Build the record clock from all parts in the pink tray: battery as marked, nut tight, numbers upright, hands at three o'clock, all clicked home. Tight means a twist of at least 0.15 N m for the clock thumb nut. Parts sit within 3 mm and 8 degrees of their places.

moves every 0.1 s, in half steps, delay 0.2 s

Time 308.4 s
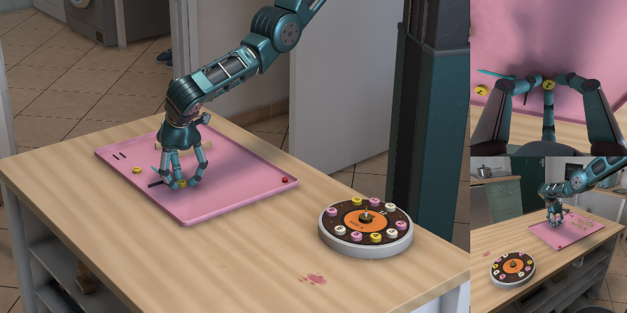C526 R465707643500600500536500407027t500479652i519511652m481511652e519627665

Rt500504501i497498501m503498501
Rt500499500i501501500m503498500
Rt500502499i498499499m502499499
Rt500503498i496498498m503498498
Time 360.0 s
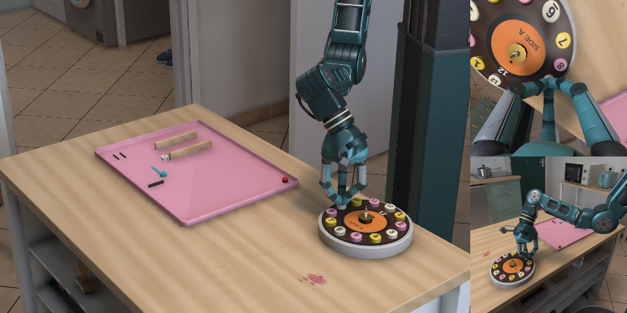C526 R551699605500600497420501560000t500494651i505503651m494503651e560652677

R500520503i457475446
R498504499t500537467m542476447
R498490499
R498480499
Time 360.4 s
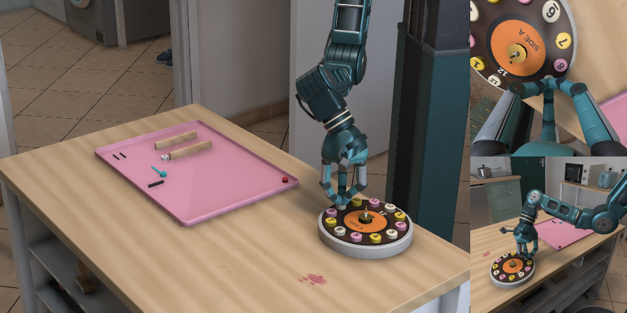C526 R551699604500600498420501560000t500494650i505503651m495503650e560652677

R498480499
R500490500
hold
hold
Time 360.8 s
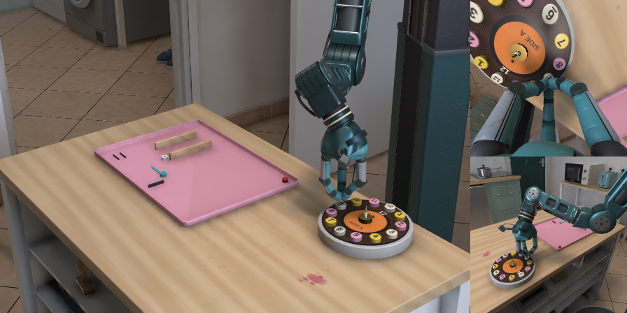C526 R551696604500600500420500560000t500494650i505503651m495503651e559652676

R491494516500502500500t500536468i458476447m542476448
R477490535500504500500t500529478i464479463m535480464
R460492565500506500500t500511493i484491489m515491489
R444496586500508500500t500496501i503502501m497502501
